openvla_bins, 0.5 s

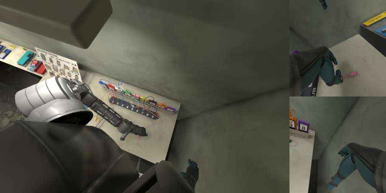R 231 426 610, -1 32 95, 80 -56 20, 96, tips 15 -12 123, 21 106 124, 4 106 125, -13 107 122. L -32 304 839, 2 40 92, -98 -17 9, 11, tips 17 -29 106, 18 -65 108, 7 -44 74, -10 -40 66. Base. Camera 970, 0 -31 -95

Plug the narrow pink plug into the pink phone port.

128 128 128 128 128 128 255 128 128 128 128 128 128 128 128 128 128 128 128 127 140 165 129 139 160 27 128 128 128 128 128 128 128 128 128 128 128 128 128 128 128
